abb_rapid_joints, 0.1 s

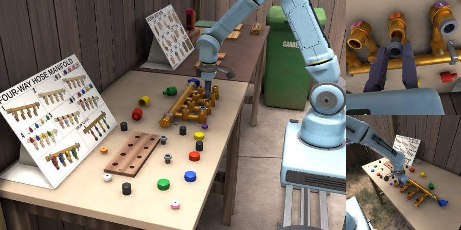R joints 10 23 7 117 -16 46 -13, 491 -34 100, 1 0 -100, 0 100 0, 23. Torso joints 493. Camera 204 1311 662, 27 -86 -44, -95 -30 0
MoveAbsJ [10.2,22.9,7.0,116.9,-16.1,46.4,-12.9], vmax, fine, tool0;
g_MoveTo 22.5;
Set_torso [493.1];

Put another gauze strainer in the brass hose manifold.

MoveAbsJ [10.0,23.9,6.8,117.4,-15.8,44.7,-12.1], vmax, fine, tool0;
g_MoveTo 13.0;
